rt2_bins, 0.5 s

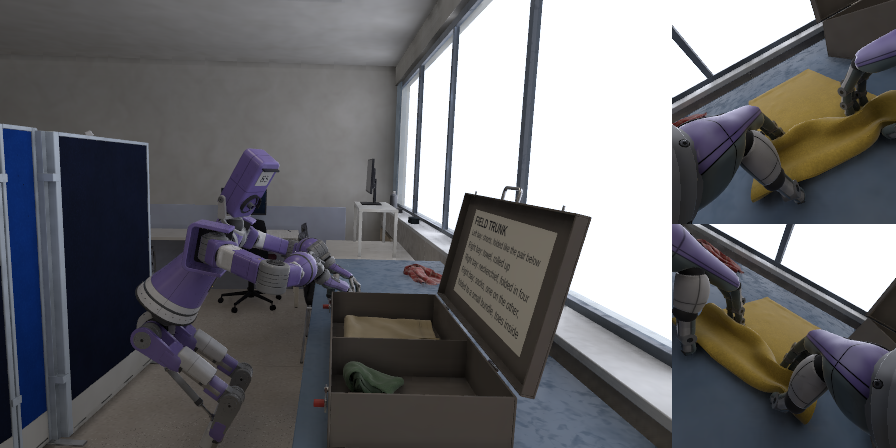R 542 -71 19, 10 18 -98, 99 9 12, 41, tips 16 22 124, 21 76 125, 4 80 125, -12 78 122. L 562 65 19, 7 -18 -98, -99 9 -8, 84, tips 15 2 125, 21 -95 127, 4 -100 125, -13 -99 122. Base. Camera 475 -1727 543, 2 99 -12, 100 -2 3

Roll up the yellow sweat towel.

0 128 128 128 128 126 128 130 127 118 130 128 132 129 128 129 129 128 130 128 126 128 128 128 126 128 68 128 120 128 128 130 129 128 133 128 128 132 128 128 128 128
